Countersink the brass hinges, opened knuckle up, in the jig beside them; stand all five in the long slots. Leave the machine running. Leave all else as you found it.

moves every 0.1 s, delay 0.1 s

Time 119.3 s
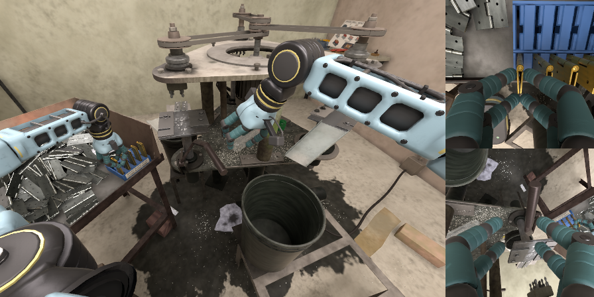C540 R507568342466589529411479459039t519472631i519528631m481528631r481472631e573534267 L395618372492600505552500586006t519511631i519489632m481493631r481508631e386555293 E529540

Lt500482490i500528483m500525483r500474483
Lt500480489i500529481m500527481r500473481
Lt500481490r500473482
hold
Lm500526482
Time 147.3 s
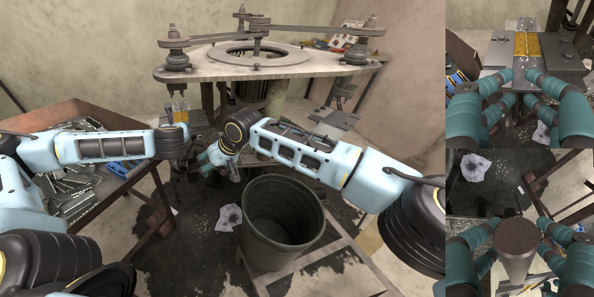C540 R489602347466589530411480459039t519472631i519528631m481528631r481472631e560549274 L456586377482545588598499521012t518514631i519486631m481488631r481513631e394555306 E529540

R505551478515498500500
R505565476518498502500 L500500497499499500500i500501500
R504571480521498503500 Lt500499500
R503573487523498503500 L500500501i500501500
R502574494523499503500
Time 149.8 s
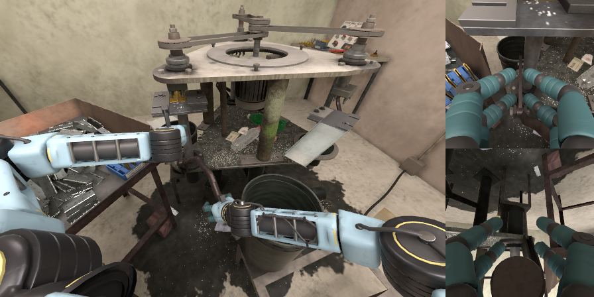C540 R491645341466571562413502450039t519472631i519528631m481528631r481472631e567569272 L456586374481547586598500522008t518512631i519488631m481488631r481513631e393555306 E529540

R499513505506501504500
R499516506507501504500
R498519508509501504500
R498521508509502504500
R498519508509502504500
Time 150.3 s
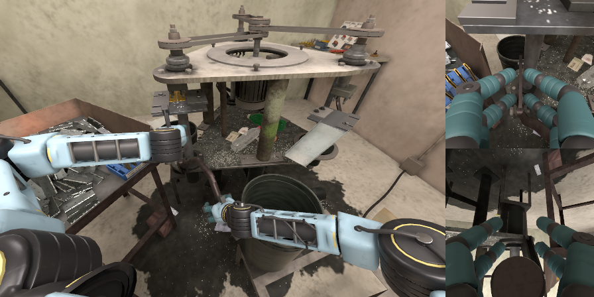C540 R491646341465570563414502450039t519472631i519528631m481528631r481472631e567571272 L456586374481547586598500522008t518512631i519488631m481488631r481513631e393555306 E529540

R498517508508502504500
R498515507
R498514507507501504500
R498513507507501504500
hold
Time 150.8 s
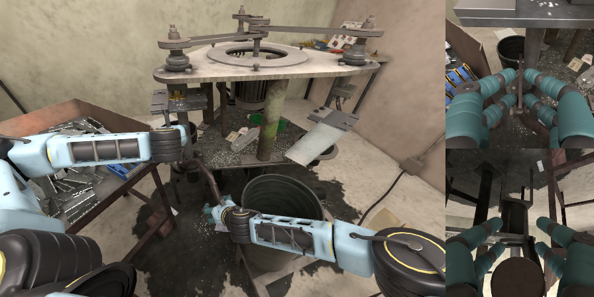C540 R491648343465566566414505450039t519472631i519528631m481528631r481472631e567576271 L456586374481547586598500522008t518512631i519488631m481488631r481513631e393555306 E529540

R499514507505502505500
hold
hold
hold
hold
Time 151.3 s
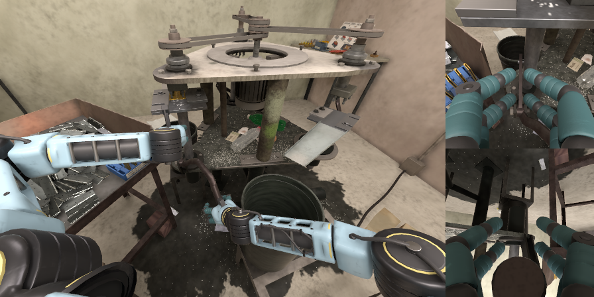C540 R491648343466565567414507449039t519472631i519528631m481528631r481472631e567576271 L456586375481547586598500522008t518512631i519488631m481488631r481513631e393555307 E529540

hold
hold
hold
hold
hold
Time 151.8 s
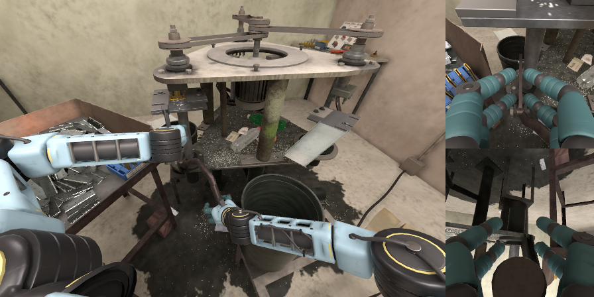C540 R491648343466565568414508449039t519472631i519528631m481528631r481472631e567576271 L456586374481547586598500522008t518512631i519488631m481488631r481513631e393555307 E529540

hold
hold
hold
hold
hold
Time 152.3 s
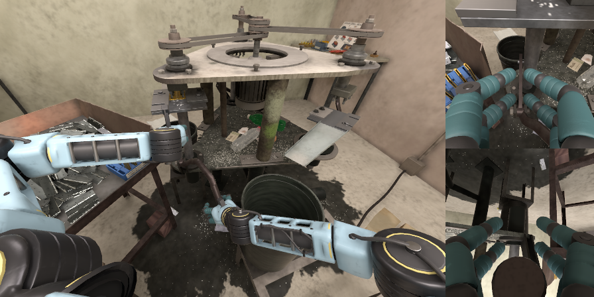C540 R491648343466565568414508449039t519472631i519528631m481528631r481472631e567576271 L456586374481547586598500522008t518512631i519488631m481488631r481513631e393555307 E529540

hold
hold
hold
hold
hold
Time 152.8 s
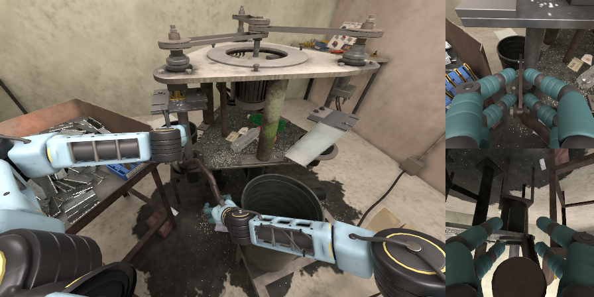C540 R491648343466565567414508449039t519472631i519528631m481528631r481472631e567576271 L456586374481547586598500522008t518512631i519488631m481488631r481513631e393555307 E529540

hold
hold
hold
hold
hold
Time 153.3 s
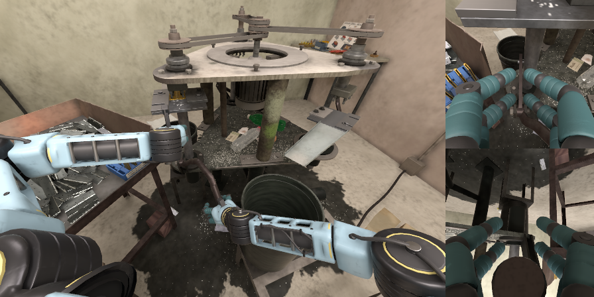C540 R491648343466565568414508449039t519472631i519528631m481528631r481472631e567576271 L456586374481547586598500522008t518512631i519488631m481488631r481513631e393555307 E529540

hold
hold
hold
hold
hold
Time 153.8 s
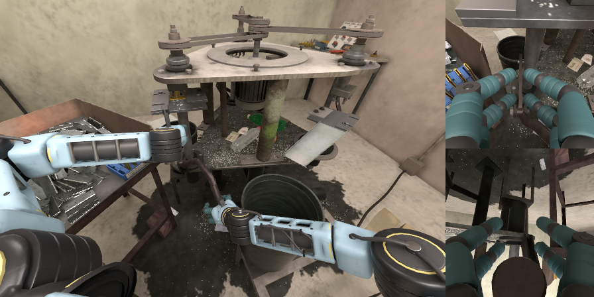C540 R491648343466565567414508449039t519472631i519528631m481528631r481472631e567576271 L456586374481547586598500522008t518512631i519488631m481488631r481513631e393555307 E529540

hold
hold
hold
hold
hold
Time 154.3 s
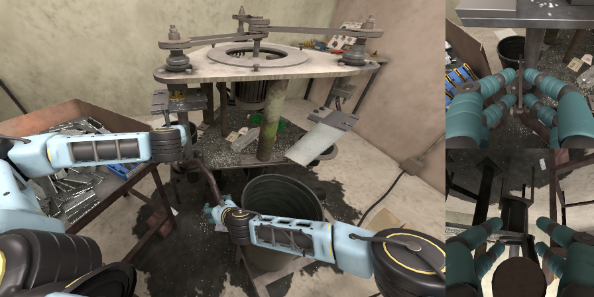C540 R491648343466565568414508449039t519472631i519528631m481528631r481472631e567576271 L456586374481547586598500522008t518512631i519488631m481488631r481513631e393555307 E529540

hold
R498514506
R499510505501503507500
R499503503499503506500
R499487500494503506500
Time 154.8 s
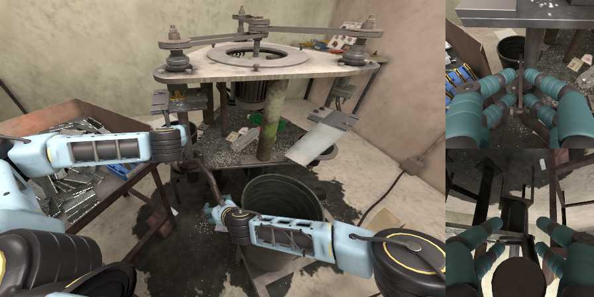C540 R491648343466566567414506450039t519472631i519528631m481528631r481472631e567575271 L456586374481547586598500522008t518512631i519488631m481488631r481513631e393555306 E529540

R500469496490502504500
R499454496488501503500
R499448499486501502500
R498447504486501502500
R497446509486502502500
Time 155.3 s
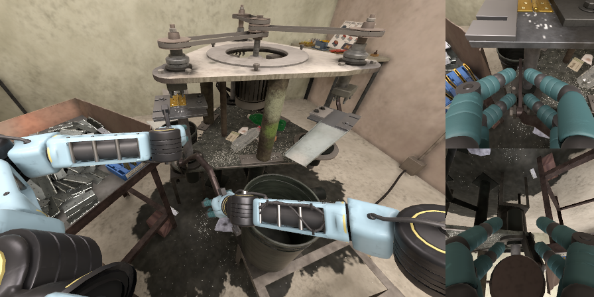C540 R491635339465576555413496452039t519472631i519528631m481528631r481472631e568560273 L456586374481547586598500522008t518512631i519488631m481488631r481513631e393555306 E529540

R495447515486502502500
R494449519486503502500
R493451523487503502500
R494454523488503502500
R499455515492502502500e483490501 L501500500
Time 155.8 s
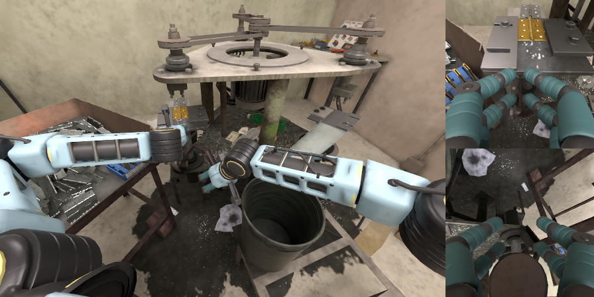C540 R490609345467588534411484457039t519472631i519528631m481528631r481472631e561548274 L456586374481547586598500522008t518512631i519488631m481488631r481513631e393555305 E529540

R506455504496502503500e498481498 L502500503501500500500
R513449495 L506499513503500501500
R518446488 L510500525506500502500
R522447487 L509501538506500502500
R527448490 L505502546505501501500e518491517
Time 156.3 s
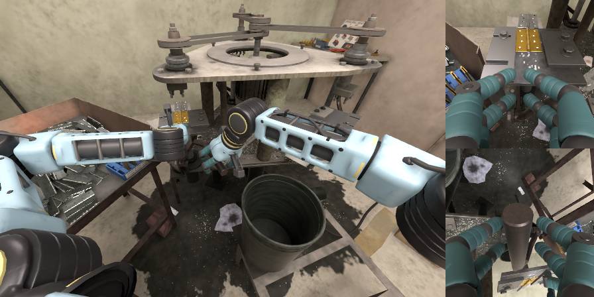C540 R492593345466590529411479460039t519472631i519528631m481528631r481472631e562542272 L457586377480545587598500522008t518512631i519488631m481488631r481513631e395554307 E529540

R532449495 L500502552
R536452499 L495501554
R534458502 L492501553
R529466502 L491500549499500500500
R519478501 L492501541498500499500
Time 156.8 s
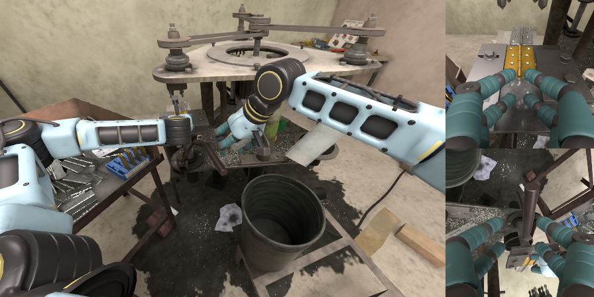C540 R504574343466589530411479460039t519472631i519528631m481528631r481472631e571535268 L457587397480541589598500522008t518512631i519488631m481488631r481513631e401551313 E529540

R510489500 L493501533498500499500
L494501523
L496501514
L498500507
L500500502
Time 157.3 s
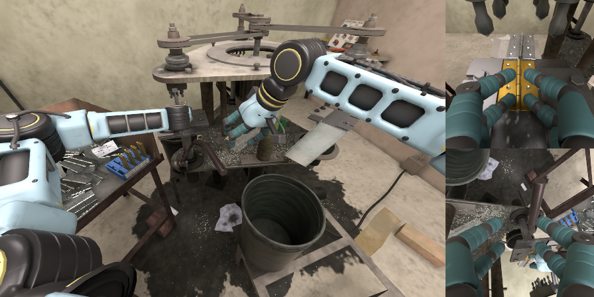C540 R509568344466589529411479460039t519472631i519528631m481528631r481472631e572533267 L454588411480543588598500522008t518512631i519488631m481487631r481513631e405550317 E529540

hold
hold
L500499499499500500500
hold
hold
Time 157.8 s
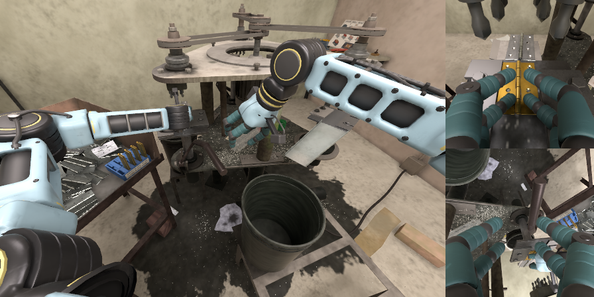C540 R509568344466589529411479460039t519472631i519528631m481528631r481472631e572533267 L454588411481543588598500522008t518512631i519488631m481487631r481513631e405550317 E529540

hold
hold
hold
hold
hold
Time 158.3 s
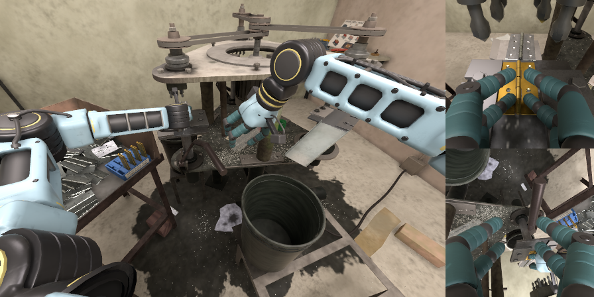C540 R509568344466589529411479460039t519472631i519528631m481528631r481472631e572533267 L454588411481544588598500522008t518512631i519488631m481487631r481513631e405550317 E529540

hold
hold
hold
hold
L500500501
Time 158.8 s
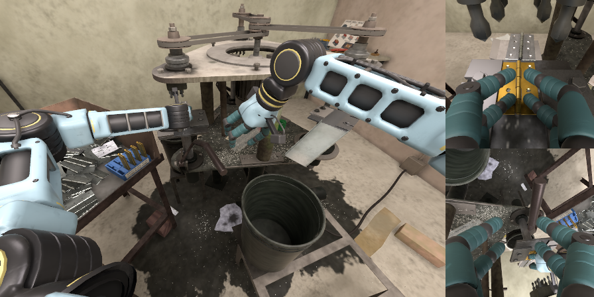C540 R509568344466589529411479460039t519472631i519528631m481528631r481472631e572533267 L454588411481544588598500522008t518512631i519488631m481487631r481513631e405550317 E529540

L499500504
L498501507
L498502508
L498502506501500500500
hold
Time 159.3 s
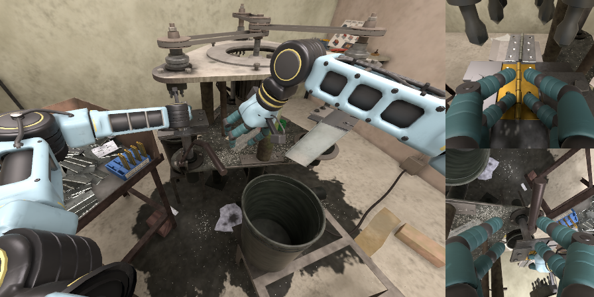C540 R509569344466589529411479460039t519472631i519528631m481528631r481472631e572533267 L454589414481544588598500522008t518512631i519488631m481487631r481513631e406550318 E529540

hold
hold
hold
Lt500495500i500505500m500505500r500495500
hold
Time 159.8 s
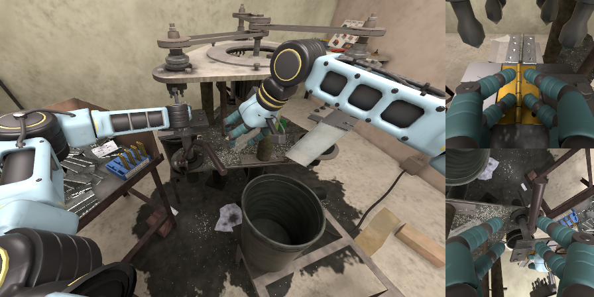C540 R509569344466589529411479460039t519472631i519528631m481528631r481472631e572533267 L453589414481543588598500522008t518512631i519488631m481488631r481513631e406550318 E529540

Lt500495500i500505500m500505500r500495500
Lt500495500i500505500m500505500
Lt500498499i500503498m500504498r500496498
Lt500496497i500507496m500508496r500492496
Lt500499498i500504497m500505497r500495497
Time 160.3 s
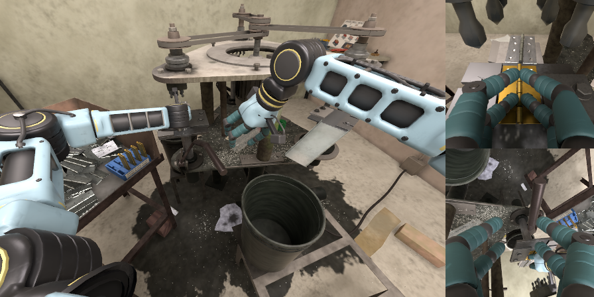C540 R509569344466589529411479460039t519472631i519528631m481528631r481472631e572533267 L453589414481543588598500522000t518506631i519493631m481491632r481509632e406550318 E529540

Li500503499
Li500503499r500496498
hold
L501500498
L501500496
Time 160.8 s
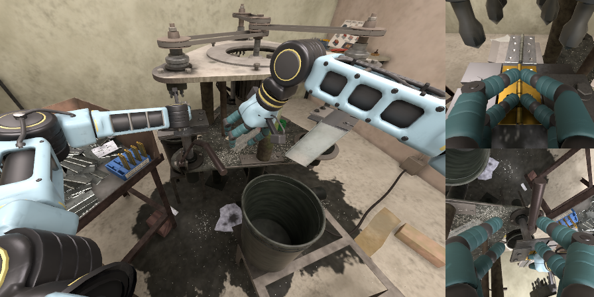C540 R509569344466589529411479460039t519472631i519528631m481528631r481472631e572533267 L453589414481543588598500522000t518507630i519494630m481492631r481508630e406550318 E529540

L502500493
L502500490
L503500485
L505500478
L507500470
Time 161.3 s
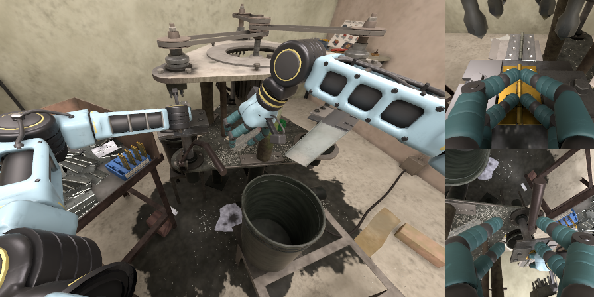C540 R509569344466589529411479460039t519472631i519528631m481528631r481472631e572533267 L454589412481543588598500522000t518507630i519494630m481492631r481508631e405551317 E529540

L508500464
L509500460
L510500457
L510500456
L510500457
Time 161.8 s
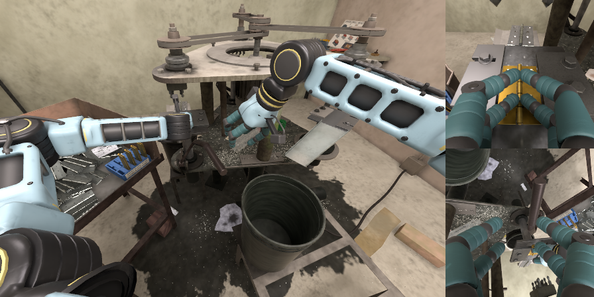C540 R509569344466589529411479460039t519472631i519528631m481528631r481472631e572533267 L457589399481543588598500521000t518507630i519494630m481492631r481508631e401552314 E529540

L509499462
L507498471
L504496480
L503493487
L503491486501500500500t500499500i500502499m500503499r500497499
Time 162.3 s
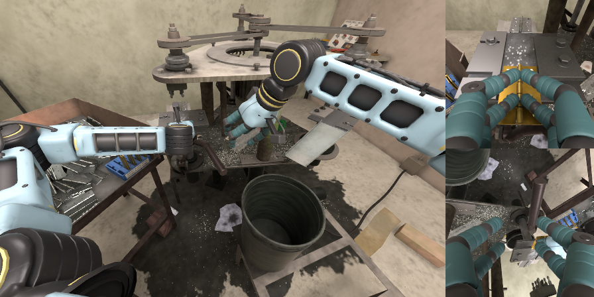C540 R509569344466589529411479460039t519472631i519528631m481528631r481472631e572533267 L460589386481543588598500522000t518507630i519494630m481492631r481508630e399553312 E529540

L504490482502500501500t500503500i500497500m500498500r500502500
L504492478t500507501i500493501m500492501r500507501
L504494478503500501500t500508501i500492501m500491501r500508501
L503496483
L501497489i500496500
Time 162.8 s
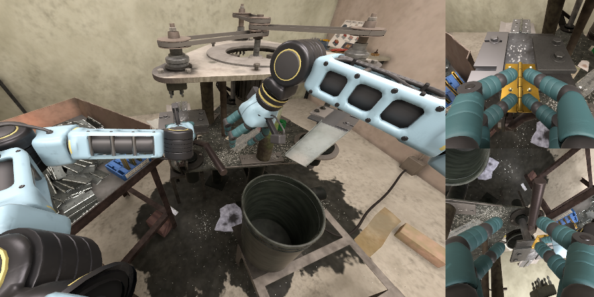C540 R509569344466589529411479460039t519472631i519528631m481528631r481472631e572533267 L461586378481541589598500521011t518514631i519487631m481487631r481513631e398553311 E529540

hold
Lr500501500
hold
L501499499
hold
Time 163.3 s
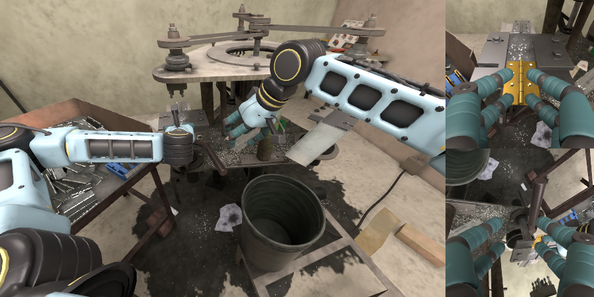C540 R509569344466589529411479460039t519472631i519528631m481528631r481472631e572533267 L461586377480540589598500522015t518516631i519484631m481484631r481515631e398553311 E529540

hold
hold
L499499496503495492500
L497498493507489483500
L494498489511483472500e501499500
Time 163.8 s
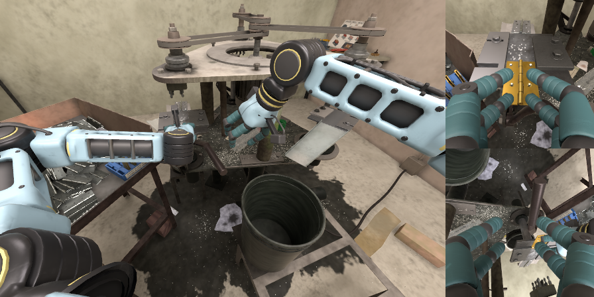C540 R509569344466589529411479460039t519472631i519528631m481528631r481472631e572533267 L461586377480540589597498522015t518516631i519484631m481484631r481515631e398553311 E529540

L493498486514478464500
L495500486517474458500
L498503488518471454500
L503507491519470452500
L506510494519470451500
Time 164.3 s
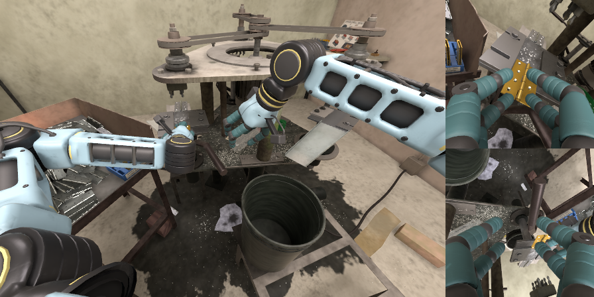C540 R509569344466589529411479460039t519472631i519528631m481528631r481472631e572533267 L459586372471535589570444545015t518516631i519484631m481484631r481515631e401553314 E529540

L508511495519471453500
L508511496519472454500
L507511497517474458500
L506512499515476462500e518505513
L504514503511483473500e513504509
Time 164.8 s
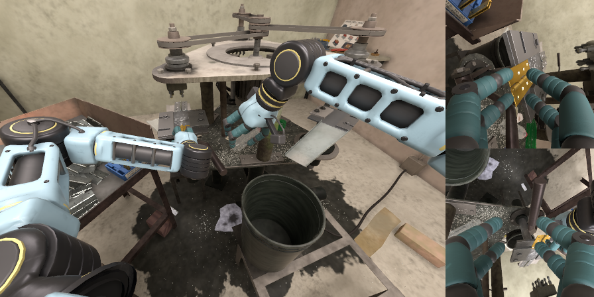C540 R509569344466589529411479460039t519472631i519528631m481528631r481472631e572533267 L461590371461535585510410542015t518516631i519484631m481484631r481515631e408555319 E529540

L502515507
L499512510
L498508512501499498500
L497503513500500499500
L497501513t500494500i500505500m500505500r500495500
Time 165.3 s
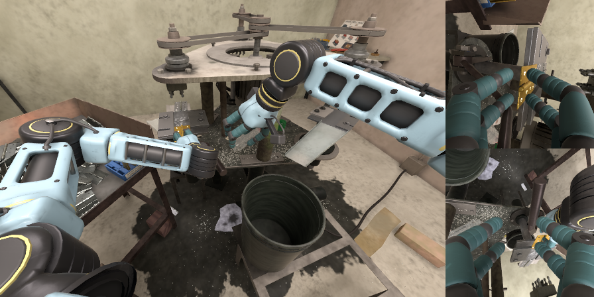C540 R509569344466589529411479460039t519472631i519528631m481528631r481472631e572533267 L462596374457537582483407533015t518516631i519484631m481484631r481515631e411556322 E529540

L498500510
L498499507t500494500i500505500m500505500r500495500
Lt500494500i500505500m500505500r500495500
L500499501t500494500i500505500m500505500r500495500
Lt500500499i500505500m500505500r500495500
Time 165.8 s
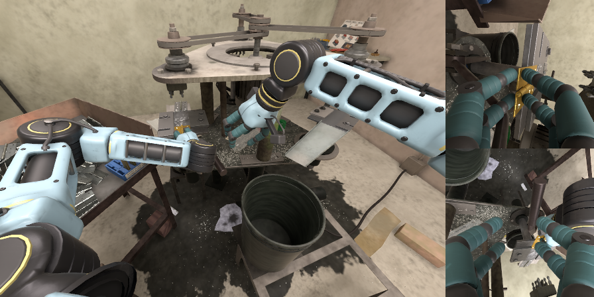C540 R509569344466589529411479460039t519472631i519528631m481528631r481472631e572533267 L461596378457538582482407533001t518508632i519490631m481490631r481509631e411556321 E529540

Lt500497499i500502499m500502499r500499500
Lt500489495i500513493m500513493r500488494
Lt500482491i500523486m500523486r500477486
Lt500478487i500529481m500529481r500471480
Lr500472481
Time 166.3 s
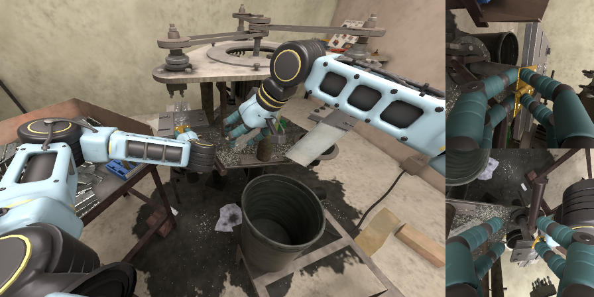C540 R509569344466589529411479460039t519472631i519528631m481528631r481472631e572533267 L461596378457538582482407533000t518506631i519493631m481493631r481506630e411556321 E529540

Lr500473482
Lt500481489i500529481r500474483
hold
L500497498
L500494497
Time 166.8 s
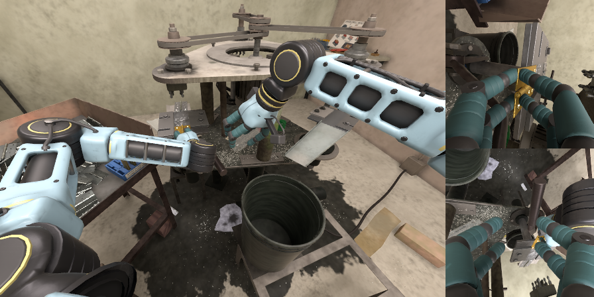C540 R509569344466589529411479460039t519472631i519528631m481528631r481472631e572533267 L461596378457537582483407533000t518505630i519493631m481493631r481506630e411556321 E529540

L500486494
L500476490499501500500
L498465485497502501500
L493456479494503501500
L484454477489506502500
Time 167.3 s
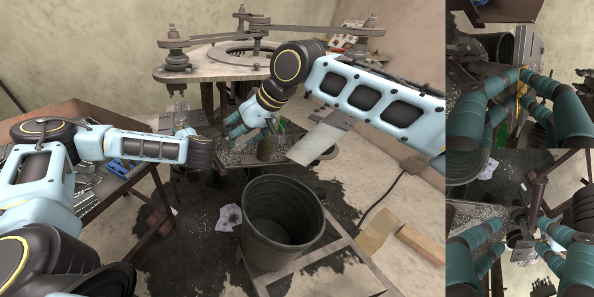C540 R509569344466589529411479460039t519472631i519528631m481528631r481472631e572533267 L460589375458539582483408535000t518505630i519493630m481494630r481506630e408554319 E529540

L472456477484509504500
L457461480476514506500
L445465482470518507500
L436472486467521507500
L430481491466522507500
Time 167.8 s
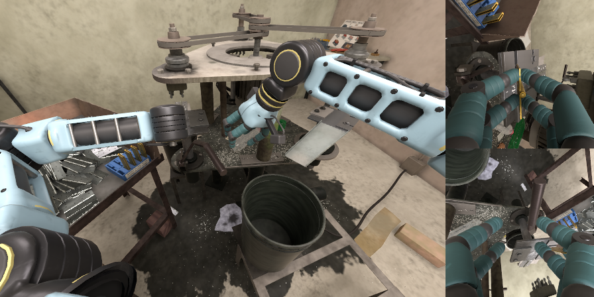C540 R509569344466589529411479460039t519472631i519528631m481528631r481472631e572533267 L449574368466556576494418558000t518506630i519494630m481494630r481506630e394553307 E529540

L426493498468521507500e476521454
L422504504469520507500
L420513508471519507500
L419518510472518507500
L419520512473518507500i500527483m500526484r500472482
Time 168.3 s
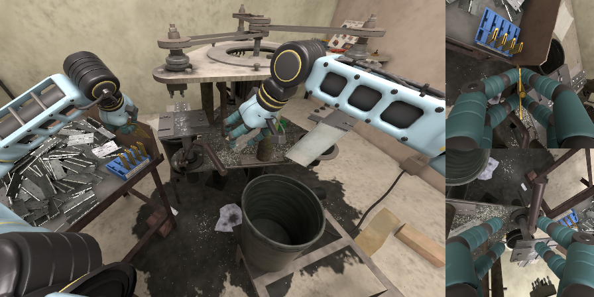C540 R509569344466589529411479460039t519472631i519528631m481528631r481472631e573533267 L417574368478584549524455586000t518506630i519494630m481494630r481506630e383560287 E529540

L421521514473517507500
L428524519475516506500
L437528524478514506500
L449532526483511505500
L460535525487508505500
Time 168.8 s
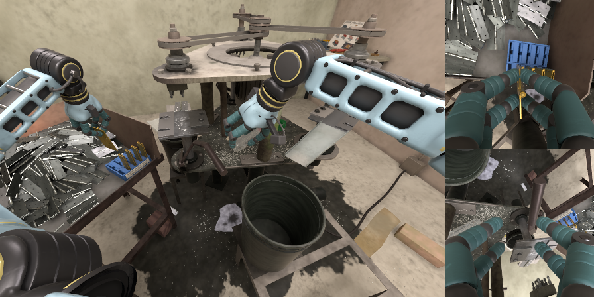C540 R509569344466589529411479460039t519472631i519528631m481528631r481472631e573533267 L388584375481596522545489588000t518506630i519494630m481494630r481506630e386557293 E529540

L473539519491505504500
L484542512495503504500
L492543506498502503500
L497543502
L499537500
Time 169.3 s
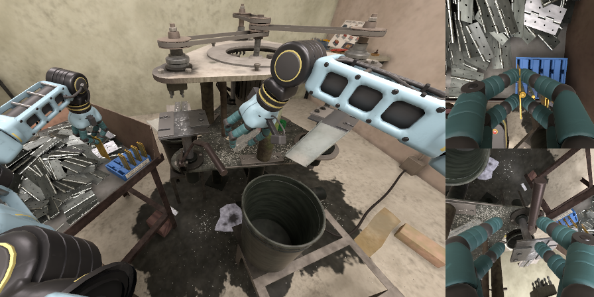C540 R509569344466589529411479460039t519472631i519528631m481528631r481472631e573533267 L379600381478597513551500586000t518506630i519494630m481494630r481506630e388556297 E529540

L501528499
L501517499
hold
hold
L501499498
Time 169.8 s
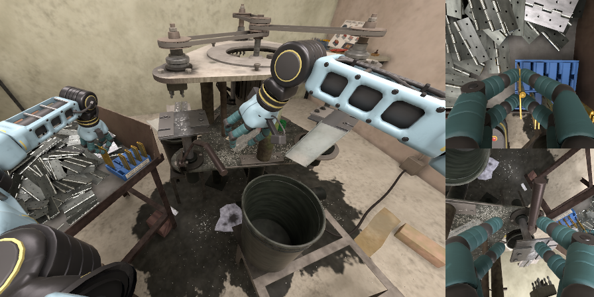C540 R509569344466589529411479460039t519472631i519528631m481528631r481472631e573533267 L379609381477597513551500586000t518506630i519494630m481494630r481506630e388556297 E529540

Lr500472481
hold
hold
hold
hold
